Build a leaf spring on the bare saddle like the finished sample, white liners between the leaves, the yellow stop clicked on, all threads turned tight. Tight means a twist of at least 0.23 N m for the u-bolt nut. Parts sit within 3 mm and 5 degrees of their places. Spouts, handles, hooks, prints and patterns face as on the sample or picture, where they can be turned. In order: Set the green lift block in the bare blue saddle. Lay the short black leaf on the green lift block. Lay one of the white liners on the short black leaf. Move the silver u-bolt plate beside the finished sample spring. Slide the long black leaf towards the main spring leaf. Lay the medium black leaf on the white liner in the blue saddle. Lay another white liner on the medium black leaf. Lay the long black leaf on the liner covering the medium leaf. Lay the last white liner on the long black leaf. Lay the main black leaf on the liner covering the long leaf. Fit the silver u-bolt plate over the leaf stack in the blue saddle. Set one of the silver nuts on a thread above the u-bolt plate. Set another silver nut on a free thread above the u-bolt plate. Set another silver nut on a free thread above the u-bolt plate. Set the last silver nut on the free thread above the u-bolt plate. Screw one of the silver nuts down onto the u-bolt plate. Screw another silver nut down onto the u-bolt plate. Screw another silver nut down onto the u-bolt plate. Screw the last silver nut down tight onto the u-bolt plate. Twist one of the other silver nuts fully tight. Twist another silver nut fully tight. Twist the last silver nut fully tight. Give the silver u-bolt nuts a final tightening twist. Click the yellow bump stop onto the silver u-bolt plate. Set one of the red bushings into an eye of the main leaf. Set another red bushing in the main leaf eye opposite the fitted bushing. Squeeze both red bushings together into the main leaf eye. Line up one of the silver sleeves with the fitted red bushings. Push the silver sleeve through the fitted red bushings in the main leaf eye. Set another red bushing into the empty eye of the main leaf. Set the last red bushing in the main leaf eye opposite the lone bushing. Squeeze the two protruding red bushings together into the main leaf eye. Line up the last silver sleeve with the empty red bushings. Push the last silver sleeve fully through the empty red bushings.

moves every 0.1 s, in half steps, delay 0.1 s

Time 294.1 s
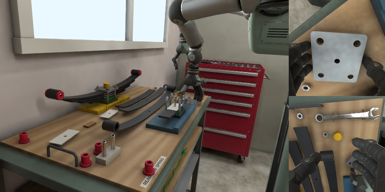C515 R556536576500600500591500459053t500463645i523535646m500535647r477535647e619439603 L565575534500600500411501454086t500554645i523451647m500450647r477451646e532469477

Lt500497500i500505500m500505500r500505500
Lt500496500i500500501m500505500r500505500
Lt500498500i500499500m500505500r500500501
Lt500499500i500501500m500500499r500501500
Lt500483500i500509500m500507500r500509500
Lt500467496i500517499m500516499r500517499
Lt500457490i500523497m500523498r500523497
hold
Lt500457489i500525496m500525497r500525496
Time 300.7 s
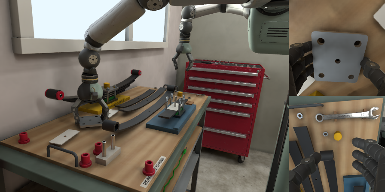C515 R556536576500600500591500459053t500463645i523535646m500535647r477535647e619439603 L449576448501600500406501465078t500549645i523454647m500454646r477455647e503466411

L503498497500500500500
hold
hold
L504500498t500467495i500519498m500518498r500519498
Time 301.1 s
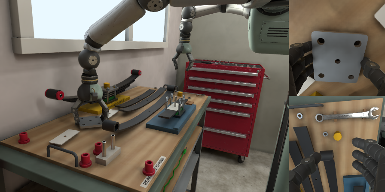C515 R556536576500600500591500459053t500463645i523535646m500535647r477535647e619439603 L449576447501600500406501465078t500550645i523454647m500454646r477454647e503466411

Lt500489500i500506500m500506500r500506500
Lt500501500i500499500m500499500r500499500
hold
Li500499500m500499500r500499500
Lt500499500i500499500m500499500r500499500
Lt500502500i500497500m500497500r500497500
Lt500506500i500493500m500493500r500493500
Lt500508500i500492500m500492500r500492500
Lt500505500
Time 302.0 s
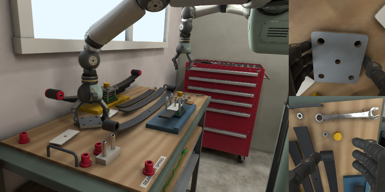C515 R556536576500600500591500459053t500463645i523535646m500535647r477535647e619439603 L449576447501600500406501465092t500556645i523447647m500447647r477447647e503466411

Lt500502500
L502498499i500499500m500499500
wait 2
R501500497t500502500i500499500m500499500r500498500 L504494498
R491504489499500503500t500504500i500498500m500498500 L504474498
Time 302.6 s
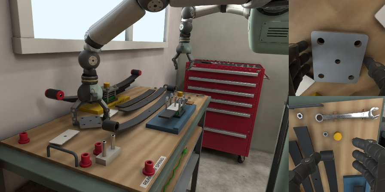C515 R556536575500600500591500459053t500464645i523535646m500535647r477535647e619439603 L449576447501600500406501465096t500558645i523444647m500444647r477444647e503466411

R477510478t500501500i500499500m500499500 L503452501
R460520465498500505500m500499500 L507438510500506500500
R446528454497502508500 L513432525497514499500t500497500i500501500m500502500r500502500
R437532447498502510500 L527446549495526498500t500494500i500505500m500506500r500505500
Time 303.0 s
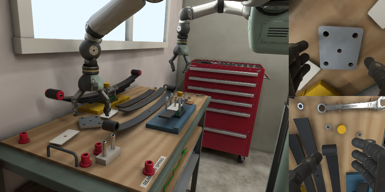C515 R547540568497600498591502458051t500465645i523534647m500534647r477533647e610441601 L450563450501600499405501470096t500558645i523444647m500444646r477444647e503458409

R433532445496500511500e431512474 L539466572495536498500t500491500i500508500m500509500r500509500
R431534444497500512500 L545474585493542499500t500489500i500510500m500511500r500511500
R431534444497502512500 L543474586493544499500i500511500m500511500r500512500
R432534441496502511500 L545476585493544499500t500494500i500512500m500511500r500512500e510480581
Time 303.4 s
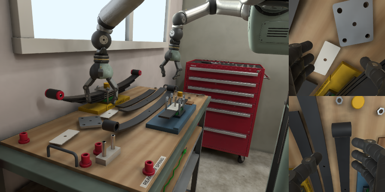C515 R531548556489599496590508458051t500465645i523534647m500533647r477533647e596445595 L459557468501600494400501500075t500548645i523454647m500456646r477456646e503453421

R432534441496500511500 L545478585493544499500t500495500i500512500m500511500r500511500e515480586
R432534443495500513500 L545478585493544499500t500494500i500505500m500505500r500505500
R432534443495502513500 L543480580496540500500t500492500i500505500m500505500r500504500
R432534443496502511500 L534498561496530500500t500495500
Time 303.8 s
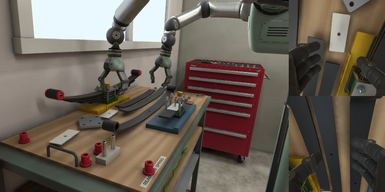C515 R516556543481598493589514457051t500465645i523534647m500533647r477533647e583452587 L468553486498599489405502532060t500542645i523464647m500464647r477465647e507448437

R432532443496500511500 L523518540497522499500t500495500i500503500
R440528450498500510500 L510518517t500495500
R452524456498500510500 Lt500497500i500502500m500502500r500502500
R468514468 Lt500490499i500506499m500506499r500506499
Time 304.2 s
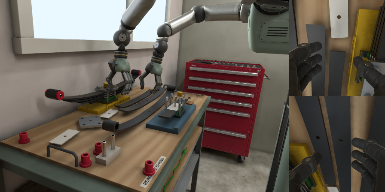C515 R502563532475596490588519456051t500465645i523534647m500533647r477533647e574459579 L471556492498599488409503542053t500537645i523466647m500467647r477466647e509450444

R484508483500502504500 Lt500498500i500501500m500500501r500501500
R492502493 Li500499500m500498500r500499500
Lm500497500
L504498498
